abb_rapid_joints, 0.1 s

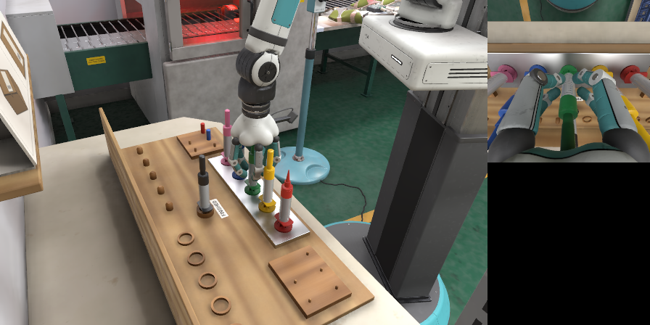R joints -23 44 116 -1 20 -35, 474 180 88, 1 0 -100, 51 86 1, 30, tips 0 -23 147, 22 -7 147, 14 18 147, -13 18 147, -22 -7 146. Torso joints 790. Base. Camera 554 879 588, -7 -82 -56, -100 8 1
MoveAbsJ [-23.5,43.8,115.8,-0.7,19.7,-35.3], vmax, fine, tool0;
g_MoveTo 29.8;
Set_thumb [0.0,-22.8,146.6];
Set_index [22.3,-7.5,146.8];
Set_middle [14.0,18.4,146.9];
Set_ring [-13.5,18.5,146.8];
Set_little [-22.2,-7.1,146.4];
Set_torso [789.9];
Set_base [0.0,0.0,0.0];

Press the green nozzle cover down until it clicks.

MoveAbsJ [-23.4,45.7,115.5,-0.7,18.9,-35.3], vmax, fine, tool0;
g_MoveTo 30.0;
Set_thumb [0.0,-22.6,146.6];
Set_index [22.2,-7.5,146.9];
Set_middle [13.9,18.5,147.0];
Set_ring [-14.4,19.4,146.4];
Set_little [-22.5,-7.3,146.6];
Set_torso [787.8];
Set_base [0.1,0.1,0.0];
